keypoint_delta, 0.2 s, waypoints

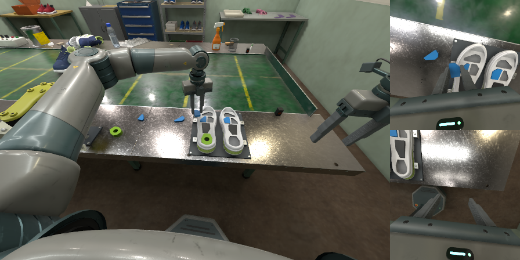R 441 342 249, 0 100 0, 99 0 -14, 88. L 9 457 521, -1 100 -1, 96 1 26, 33. Base. Head 8 49. Camera 548, 0 76 65, 100 0 0

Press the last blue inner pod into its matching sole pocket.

R500500500 L562502492494499489511500517 B500500500 E500500
